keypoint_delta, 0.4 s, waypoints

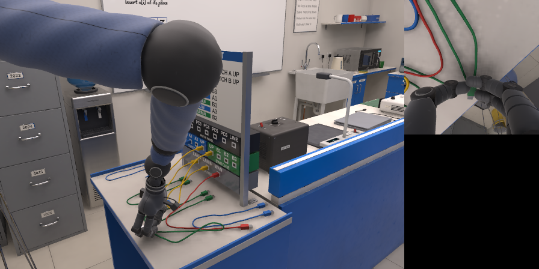R -188 639 836, -18 97 14, -42 5 -90, 0, tips 0 -14 161, 15 -2 157, -15 17 162. Base. Camera 1464, -1 34 94, 100 2 0

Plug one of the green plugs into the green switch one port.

R500513498501500500501500500t500521485i500494495m500477489 B500500500
